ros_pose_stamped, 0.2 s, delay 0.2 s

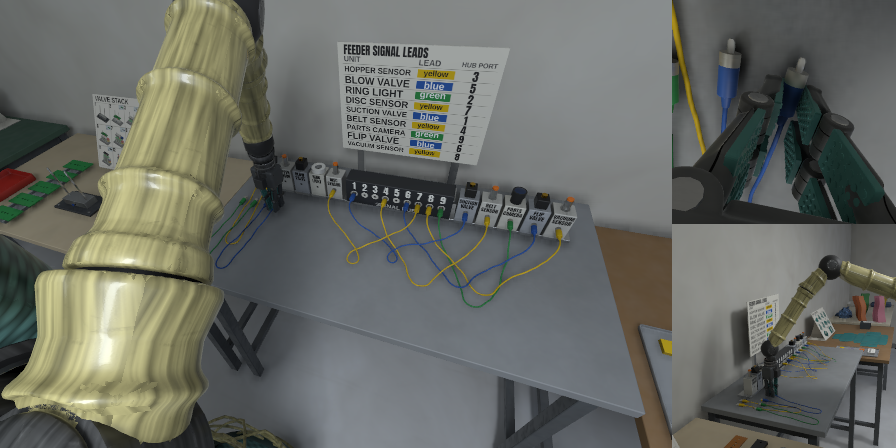R 775 119 32, 0 0 -100, -9 -100 0, 14. Base. Camera 114 -407 722, 64 30 -70, 37 -93 -7
pose: {position: {x: 0.7748, y: 0.1190, z: 0.0321}, orientation: {x: 0.999, y: -0.044, z: 0.002, w: 0.001}}
gripper: {position: 0.0137}
base: {forward: 0.0000, left: 0.0000, turn_left: 0.000}

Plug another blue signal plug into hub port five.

pose: {position: {x: 0.7858, y: 0.0372, z: 0.0677}, orientation: {x: 1.000, y: -0.031, z: 0.000, w: 0.000}}
gripper: {position: 0.0005}
